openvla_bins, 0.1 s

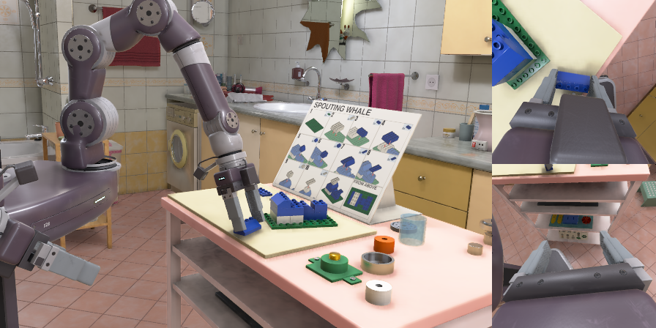R -255 144 723, 58 46 67, 71 12 -69, 94. L 6 127 1103, 27 96 0, -59 16 -79, 62. Base. Camera 391, 2 -98 -21

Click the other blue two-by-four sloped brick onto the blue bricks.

128 128 128 128 128 128 255 130 119 127 128 119 126 142 128 128 128
